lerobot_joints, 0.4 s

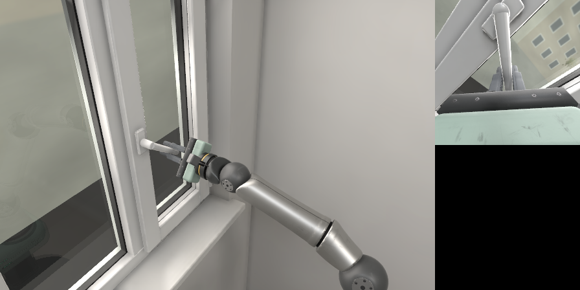R joints 68 26 76 67 -29 13 -50, 697 -167 1314, 100 -1 3, -3 -60 80, 17. Torso joints 291. Base. Camera 139 430 1829, 46 -71 -53, -84 -54 0
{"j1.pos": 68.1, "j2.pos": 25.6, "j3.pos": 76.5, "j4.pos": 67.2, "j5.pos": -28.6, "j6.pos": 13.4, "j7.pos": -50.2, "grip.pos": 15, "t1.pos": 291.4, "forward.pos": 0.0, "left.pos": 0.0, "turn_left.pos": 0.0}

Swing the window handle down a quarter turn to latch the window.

{"j1.pos": 64.3, "j2.pos": 21.2, "j3.pos": 68.8, "j4.pos": 73.1, "j5.pos": -20.3, "j6.pos": 8.8, "j7.pos": -34.9, "grip.pos": 0, "t1.pos": 290.4, "forward.pos": -0.1, "left.pos": 0.0, "turn_left.pos": 0.0}
